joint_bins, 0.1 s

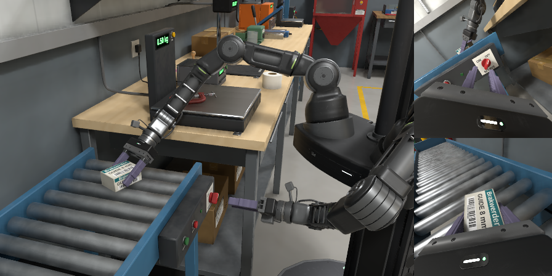R joints 37 57 0 74 80 32 47, 709 -410 821, 77 30 -56, 35 -94 0, 75. L joints 24 105 18 109 122 68 -96, 397 -182 759, 62 -78 -7, -60 -42 -68, 32. Torso joints 589. Camera 969 706 1451, -43 -81 -40, -88 47 0

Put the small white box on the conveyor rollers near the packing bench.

128 128 128 128 128 128 128 229 128 128 128 128 128 128 128 74 128
